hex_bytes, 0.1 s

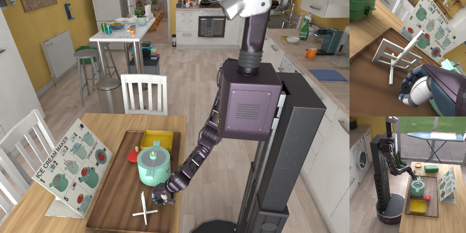R -86 915 651, 0 100 0, -93 0 38, 21, tips 12 22 104, 21 55 106, 6 55 105, -9 36 48, -19 36 43. Base. Camera 956, -1 56 83, 100 2 0

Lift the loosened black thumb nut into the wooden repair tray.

800800800800800800EDD800800800800800800800800800800800800800800800800800800
